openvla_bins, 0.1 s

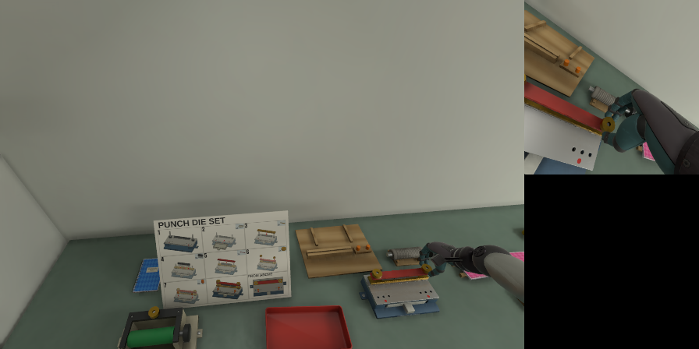R 543 304 818, 0 79 61, 1 -61 79, 23, tips 13 26 125, 23 64 126, 6 63 125, -10 43 56, -22 42 51. Base. Camera 846, 0 -79 -61

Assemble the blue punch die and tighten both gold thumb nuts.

128 128 128 128 128 128 82 128 125 128 128 132 128 128 132 128 128 128 128 128 128 128 128 128 128
